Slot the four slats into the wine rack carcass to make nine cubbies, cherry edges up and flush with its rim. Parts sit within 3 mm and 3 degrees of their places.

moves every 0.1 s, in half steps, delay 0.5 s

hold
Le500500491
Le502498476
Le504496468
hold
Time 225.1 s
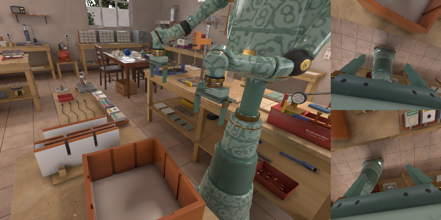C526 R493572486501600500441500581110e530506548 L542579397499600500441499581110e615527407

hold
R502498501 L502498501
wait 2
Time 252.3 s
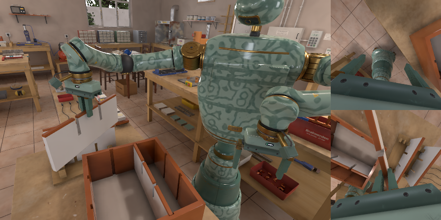C526 R434579389499600501405499530012e454546455 L570596347500600500405500530110e642529342

R560498438498462499500e516498440
R558498441500464500500e521502441
R556500444500466500500e521498444
R549504449500470500500e520498455
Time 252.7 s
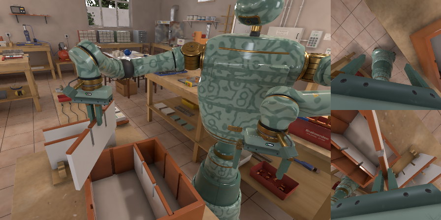C526 R448580373499600500400499498012e457548440 L570596347500600500405500530110e642529342

R537510463498478499500
R523512479500486500500
R510508493
hold
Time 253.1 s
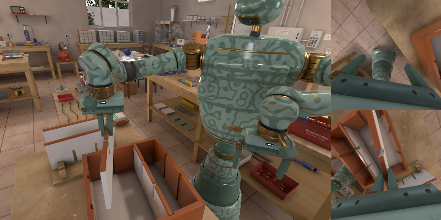C526 R461580360500600500404500471012e461548427 L570596347500600500405500530110e642529342

R502498501
hold
hold
hold
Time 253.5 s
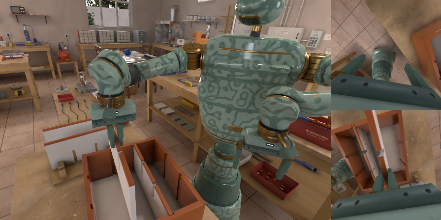C526 R468583352500600500410500457012e464549422 L570596347500600500405500530110e642529342

R502508501
R502520501498500499500
R503524500
R500522500
R502522501
R502522501
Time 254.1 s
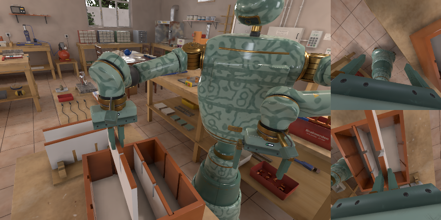C526 R468583352500600500410500456012e464550421 L570596347500600500405500530110e642529342

R502534501
R499548502
R499556502
R502556501
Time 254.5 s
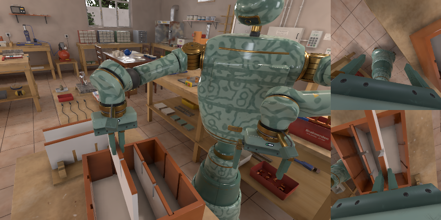C526 R468589352501600500410500456012e465553422 L570596347500600500405500530110e642529342

R502558501500500503500
R500558503e516538505
R500558503
R500558500
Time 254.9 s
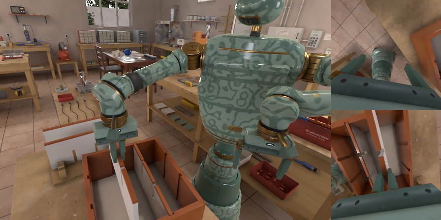C526 R468597352501600499410501456012e466558423 L570596347500600500405500530110e642529342

R500546500
R499532502
R499520502
R499514502
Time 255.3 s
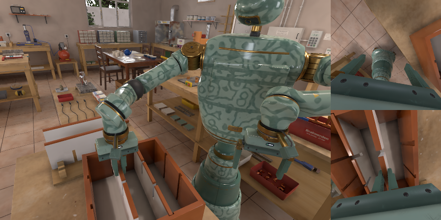C526 R468610352501600499410500456012e469566424 L570596347500600500405500530110e642529342

hold
R500502500500500500526
hold
hold
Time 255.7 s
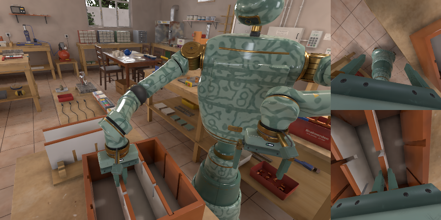C526 R469621352500600500410500456012e472571425 L570596347500600500405500530110e642529342

hold
hold
hold
R502484501
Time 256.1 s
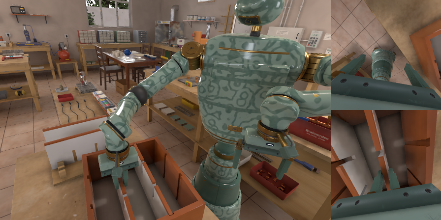C526 R468623352500600499410500456033e472572425 L570596347500600500405500530110e642529342

R500466503
R493444510500504500500
R483432523500510500500
R467440542500518500500
R450460562500528500500
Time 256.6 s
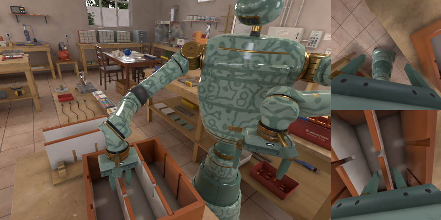C526 R468622352500600500410500456038e472571425 L570596347500600500405500530110e642529342

R439482574500534500500
R433496578500536500500
R433502578501536498500
R436504577501536498500
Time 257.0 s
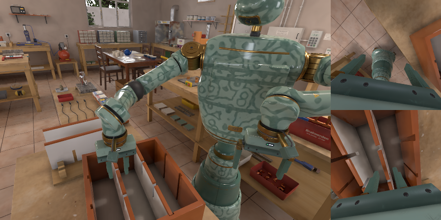C526 R466611355500600499408500461038e468567426 L570596347500600500405500530110e642529342

R436504577500536500500
R435502579500536500500e488472568
R435502579500536500500
R436502577500536500500
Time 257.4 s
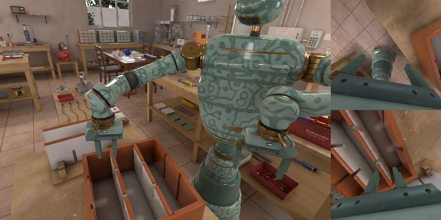C526 R450608373500600499401500489038e459560445 L570596347500600500405500530110e642529342

R435502576500534500500
R433504578502536501500
R436502577502536501500
R436502577500536500500
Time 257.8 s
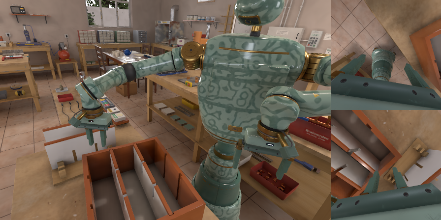C526 R438609388500600499401500513038e456555457 L570596347500600500405500530110e642529342

R436502577500536500500
R435502579500536500500
R435502579500536500500
R436504577500534500500
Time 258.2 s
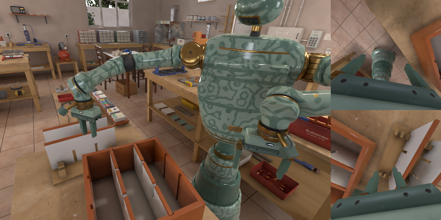C526 R423610405499600500408500540038e455545469 L570596347500600500405500530110e642529342

R440504572502532501500
R444502566502530501500
R460502548500524500500
R475502531500516500500
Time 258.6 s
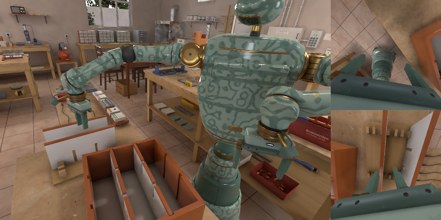C526 R409610422500600500423500563038e455536474 L570596347500600500405500530110e642529342

R488500516
hold
hold
hold
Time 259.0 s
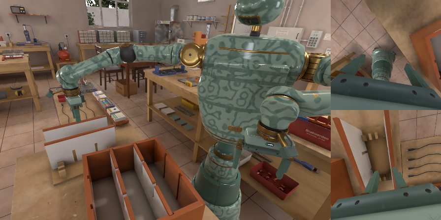C526 R395611438500600500441500581038e455536474 L570596347500600500405500530110e642529342

hold
R500510500
R497522500500500503500
R497536500
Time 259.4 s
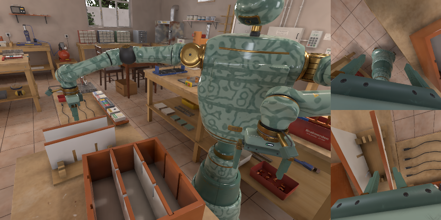C526 R394611440500600500443500582038e455537474 L570596347500600500405500530110e642529342

R497546500
R499554502
R499552502
R500542500
R501528498
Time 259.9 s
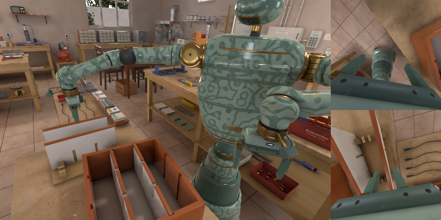C526 R393615440498600500443499582038e455540473 L570596347500600500405500530110e642529342

R500512500
hold
hold
R502498501500500500462
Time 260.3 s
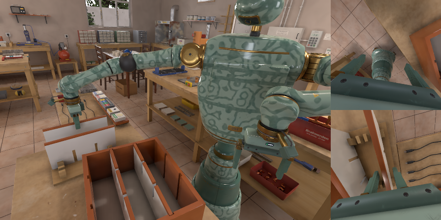C526 R393626440499600500443499582038e456549470 L570596347500600500405500530110e642529342

hold
hold
hold
hold
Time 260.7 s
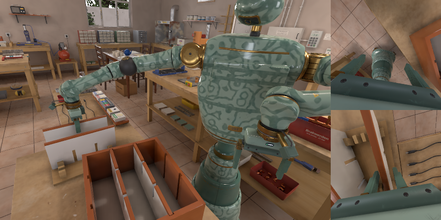C526 R393629440498600500443499582038e456550469 L570596347500600500405500530110e642529342

hold
R500484500
R500466500
R502446501
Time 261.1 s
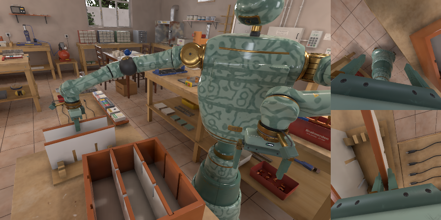C526 R393629440499600500443499582012e456550469 L570596347500600500405500530110e642529342

R502430501
R502410501
R503396500
R506390495
R513392489
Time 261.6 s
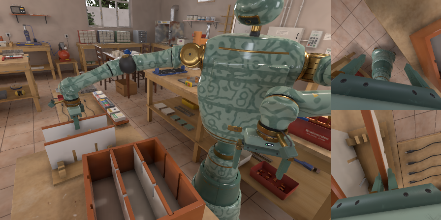C526 R393625440498600501443499582012e456548470 L570596347500600500405500530110e642529342

R533404472500502500500
R553422455
R570452442498504499500
R578476433498504499500
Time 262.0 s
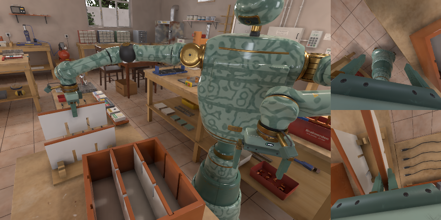C526 R393605440498600501443498582012e455535475 L570596347500600500405500530110e642529342

R584490430498504499500
R583494427498504499500e499498494
R583498427498504499500
R585498428498504499500
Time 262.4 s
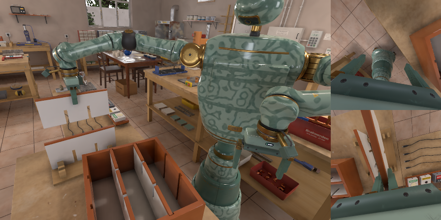C526 R403586431498600501445498584012e457518478 L570596347500600500405500530110e642529342

R585496428
R583496427498504499500
R582498429
R583496427498504499500
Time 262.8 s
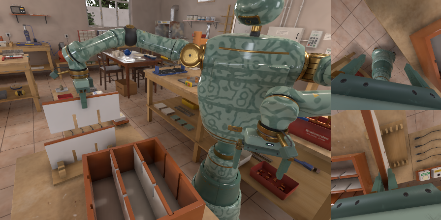C526 R421586415498600501448498586012e457516477 L570596347500600500405500530110e642529342

R586496427498504499500
R587496425498504499500
R586496426498504499500
R584498430498504499500e522466419
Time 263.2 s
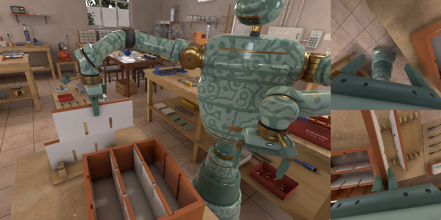C526 R436585402498600501451498587012e456518472 L570596347500600500405500530110e642529342

R577500435
R568504441498502499500
R549508457
R530510475498502499500
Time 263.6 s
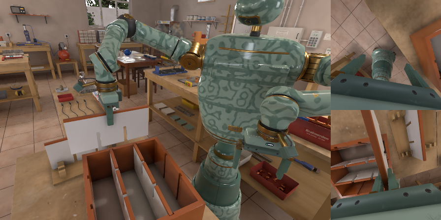C526 R457585384498600501454498589012e459502451 L570596347500600500405500530110e642529342

R513506489
hold
hold
hold
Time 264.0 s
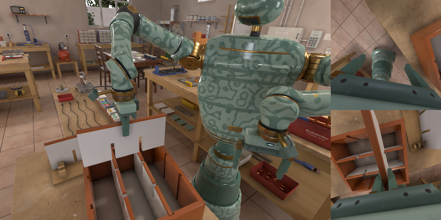C526 R470587373498600501456498590012e464499438 L570596347500600500405500530110e642529342

hold
R498510499
R496522499
R497526500
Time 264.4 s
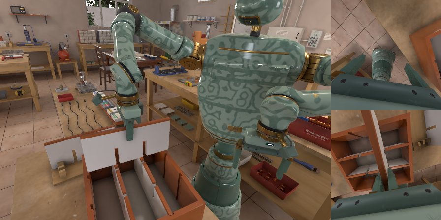C526 R472588371499600501456499590012e465498434 L570596347500600500405500530110e642529342

R499524502497502500500
R499520502
R500520503500500500500
R502528501
R501540498
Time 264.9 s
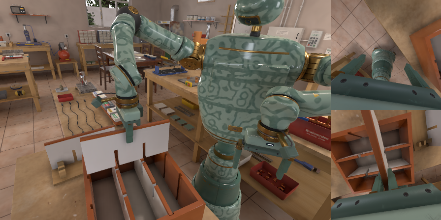C526 R472592370499600501456499590012e465500432 L570596347500600500405500530110e642529342

R500546500e493530485
R502548501
R502550501
R503546500
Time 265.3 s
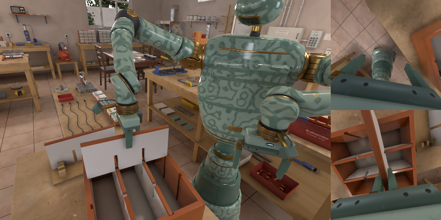C526 R471596371498600500457499590012e464502431 L570596347500600500405500530110e642529342

R501540498
R501536498
R501534498498500499500
R501532498
